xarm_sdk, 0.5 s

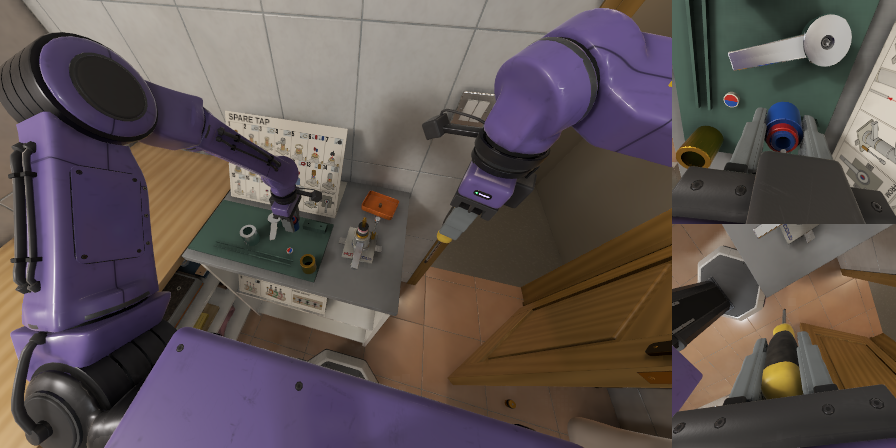R 377 -117 357, 0 0 -100, 94 -33 0, 30. L 493 256 74, 0 0 -100, 100 -1 0, 37. Base. Head 14 54. Camera 121 19 654, 56 14 -81, 25 -97 0
right.set_servo_cartesian([377.2, -116.9, 357.5, -179.9, 0.2, 70.7])
right.set_gripper_position(271)
left.set_servo_cartesian([492.8, 255.7, 74.4, 179.9, -0.1, 89.5])
left.set_gripper_position(338)
base.move(0.0, 0.0, 0.0)
head.move(14.2, 54.5)

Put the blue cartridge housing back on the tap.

right.set_servo_cartesian([376.7, -117.5, 357.9, -179.9, 0.2, 70.7])
right.set_gripper_position(184)
left.set_servo_cartesian([500.5, 136.4, 169.2, 180.0, -0.2, 89.5])
left.set_gripper_position(274)
base.move(-0.1, 0.0, 0.0)
head.move(14.1, 54.4)
